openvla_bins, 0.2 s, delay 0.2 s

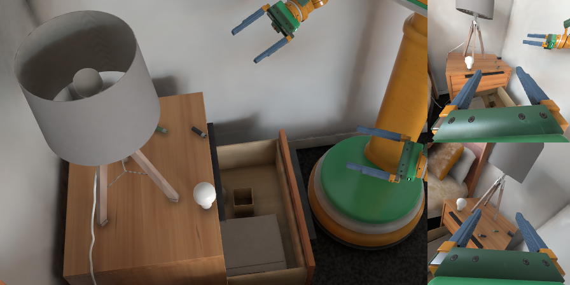R 85 -246 1304, -79 59 -17, -61 -79 9, 80. L 332 11 1203, -91 -25 33, 34 -91 23, 80. Camera 1826, -7 -55 -83

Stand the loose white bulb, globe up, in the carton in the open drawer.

129 136 141 128 128 128 255 129 136 140 128 128 128 255
